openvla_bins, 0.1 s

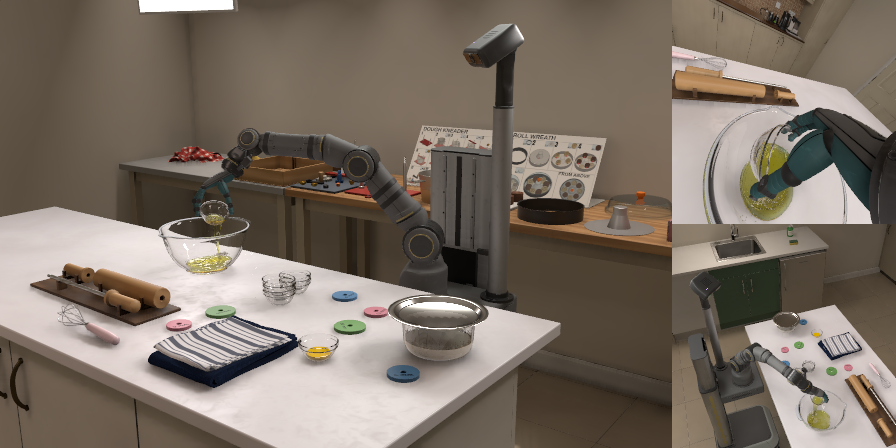R -330 -33 2030, 3 100 -6, -100 3 -7, 75, tips 14 -9 104, 19 81 106, 2 78 105. Base. Camera 614, -2 -97 -24

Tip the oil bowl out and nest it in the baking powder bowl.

127 127 130 114 134 130 190 128 128 128 128 128 128 128 128 128 128 128 128
